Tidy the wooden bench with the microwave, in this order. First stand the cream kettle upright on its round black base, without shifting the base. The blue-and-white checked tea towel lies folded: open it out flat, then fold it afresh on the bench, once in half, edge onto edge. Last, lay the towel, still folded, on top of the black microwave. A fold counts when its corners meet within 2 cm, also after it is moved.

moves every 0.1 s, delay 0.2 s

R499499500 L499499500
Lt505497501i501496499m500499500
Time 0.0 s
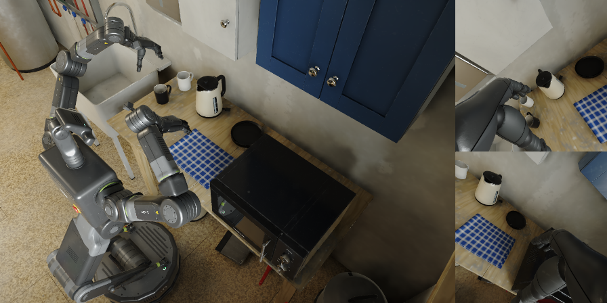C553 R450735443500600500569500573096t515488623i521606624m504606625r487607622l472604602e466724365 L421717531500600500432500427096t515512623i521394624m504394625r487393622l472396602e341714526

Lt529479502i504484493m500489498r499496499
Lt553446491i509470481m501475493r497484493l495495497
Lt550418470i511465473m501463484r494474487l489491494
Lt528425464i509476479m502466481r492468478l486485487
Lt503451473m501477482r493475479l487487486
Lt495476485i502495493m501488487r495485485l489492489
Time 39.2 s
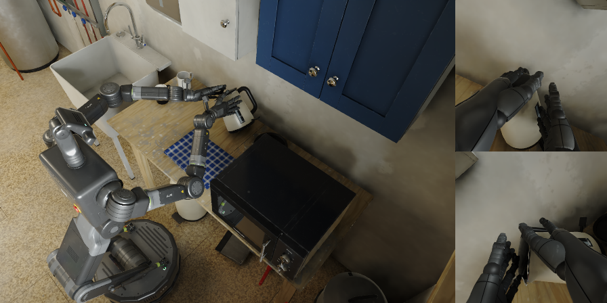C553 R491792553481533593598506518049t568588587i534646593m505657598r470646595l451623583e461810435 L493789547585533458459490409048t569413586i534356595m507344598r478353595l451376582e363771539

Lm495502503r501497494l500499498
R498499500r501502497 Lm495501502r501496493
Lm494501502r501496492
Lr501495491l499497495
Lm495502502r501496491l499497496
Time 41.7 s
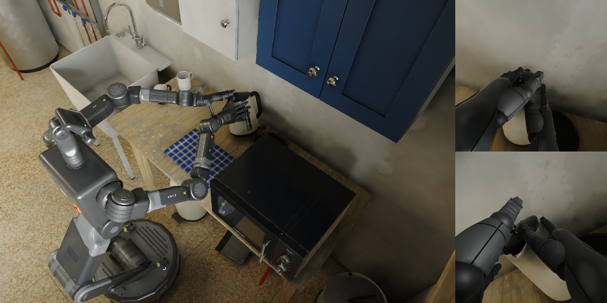C553 R503803548493553584598488515050t568588587i535647591m507657598r477648594l451624582e465807431 L503790536577554467460501408048t569413586i534355595m505343597r477353595l450376582e376763530

Rm498499499r499499501
Ri499497504m498499499r499500501
Rm498500498
Rm498501497 L498499502
Ri499497505m498502496r500501499 L497500503
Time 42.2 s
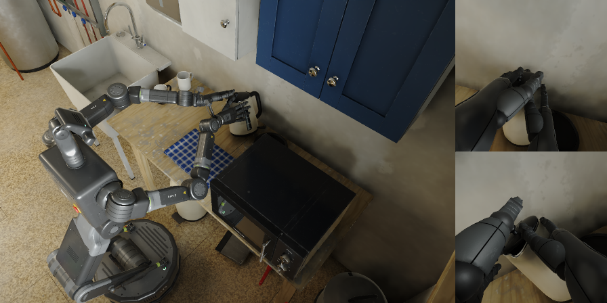C553 R503803548493553584598488515049t568588587i535647592m506657598r477647594l451624582e465807431 L503790536577554467460501408048t569413586i534355595m505343597r477353595l450376582e376763530

Rm498502494
Ri498497505m498503494r500501498
Rm499501497
R496502502i498495507m501499502
Rm501498505r500500499
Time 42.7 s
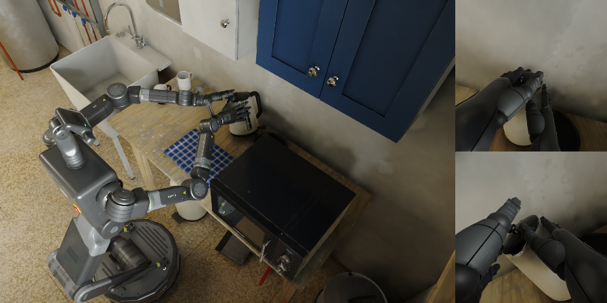C553 R503803548493553584598488516051t568588587i535648591m504659593r477648593l451624582e465807431 L502790536577554467460501408048t569413586i534355595m505343597r477353595l450376582e376764530

Rm501498504r500501498 L497498502
Ri497497504 L493498505
Rr500502496 L487497511e491494508
Rr500502496 L482496517e485496512
Ri496498502r500502495 L483498519497499498500e484500512
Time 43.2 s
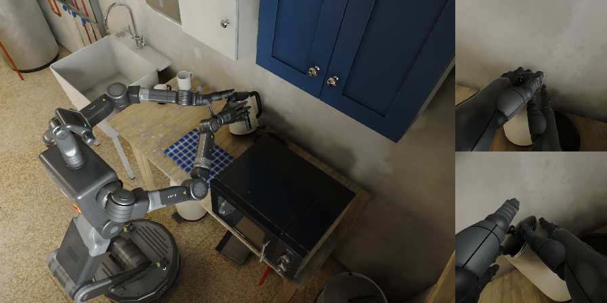C553 R503803548493553584598488516049t568588587i535646593m505657597r477647595l451624582e465807431 L501790537577554467460501408048t569413586i534355595m505343597r477353595l450376582e374763532

Rr500503494 L488503518494499496500
Ri496499501r499503493 L495508516491498494500
R498504502499499503500i496499501r499503494 L502512513488497491500
R499504503i496499501r499501498 L506514512486496490500
Ri496500500r500500499 L507515511485497489500
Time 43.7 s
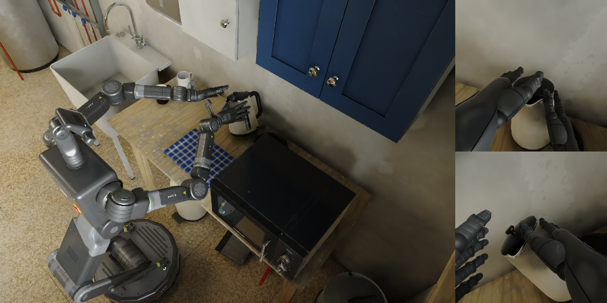C553 R502803548493553584598488516049t568588587i535646593m505657597r477648594l451624582e465807431 L496791546581546464462495408048t569413586i534355595m505343597r477353595l450376582e369768536

R498503503499498503500i497500499 L507515511486497489500
Ri498501498r500502497 L507516510486496489500
R497502503499498503500i498501497r500503496 L508515510485496489500
R497502503499499503500i499501497r500503496 L508516511485496490500
R498502504499499503500i500501497r500502497 L508515510486496490500
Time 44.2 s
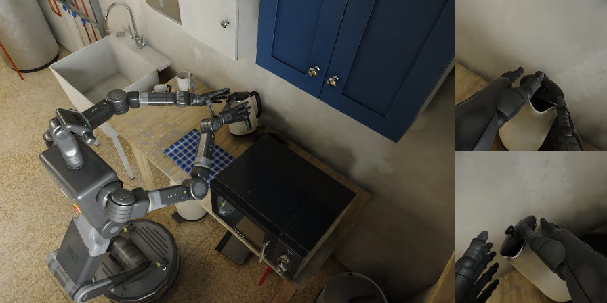C553 R503803548492553584598489516049t568588587i533647593m505657597r477647595l451624582e465807431 L500797551589523461465480409048t569413586i534355595m505343597r477353595l450376582e371778534

Ri500501497r500499501 L507516509487496490500e520499483
R498502503499498503500i501501497 L506513508488497491500e522492480
R499501503499498503500m500499502 L506504506490497491500
R500501504499499504500i501501497 L505503498492499494500
R501501505499499505500i502500498r500499502 L503500492495501496500
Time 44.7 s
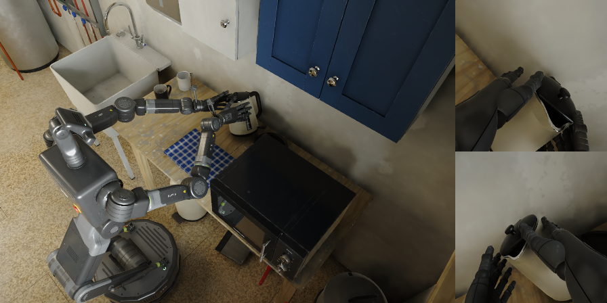C553 R504803549491554584598492515051t568587587i533649589m505658596r477649592l451624582e465806432 L505805556593497464465464413048t569413586i534355595m505343597r477353595l450376582e380782526

R502501506499499505500i502500497 L501496489
R502501507499498505500m500498503 L500494487500502499500
R501501506499498505500r500498503 L499494488500502499500
R500501505499498505500 L499495491501502499500
R498502505i501501497m501498503r500497503 L499497494
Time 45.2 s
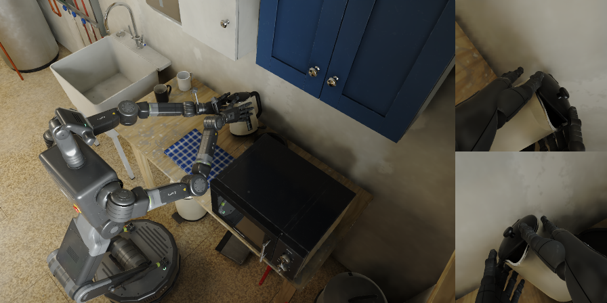C553 R507803550489554583599498514051t568587587i535649589m505658597r477649592l450624581e465802435 L507804552592488463461460417048t569413586i534355595m505343597r477353595l450376582e382784523

R497502505r500497504
Rm500497503
Ri500501497l501499501
Ri500501497 L498498500
Ri500501497r500497504
